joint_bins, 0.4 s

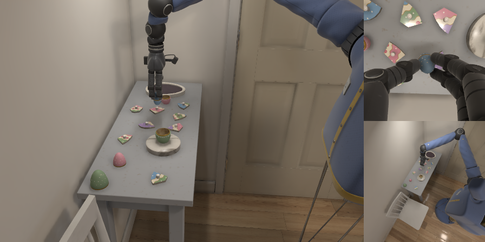R joints 117 37 -122 99 -72 19 50, 804 -259 136, 0 2 -100, -15 99 2, 15, tips 0 -18 176, 15 19 178, -15 21 178. Torso joints 603. Base. Camera 422 901 701, 20 -84 -50, -97 -24 1

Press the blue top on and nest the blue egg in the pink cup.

136 148 116 119 123 130 96 2 128 128 128 128 128 128 128 128 128 127 128 128 128
